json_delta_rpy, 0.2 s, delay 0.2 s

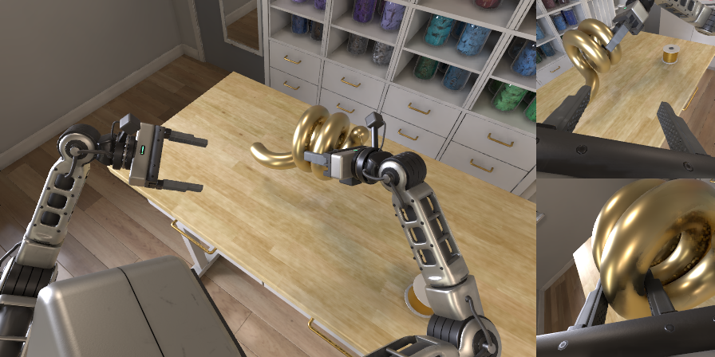R 514 -359 228, 73 48 -49, 36 -87 -33, 41. L 482 -105 279, -4 -92 -40, -93 18 -32, 85. Camera 33 -189 780, 61 -7 -79, -15 -99 -2

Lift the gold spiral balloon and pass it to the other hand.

{"right": {"position": {"x": -13.4, "y": 22.8, "z": 10.4}, "rotation": {"roll": 0.6, "pitch": -0.3, "yaw": 1.5}, "grip": 0.36}, "left": {"position": {"x": 6.4, "y": -19.7, "z": 3.7}, "rotation": {"roll": 0.2, "pitch": -1.7, "yaw": -0.6}}}
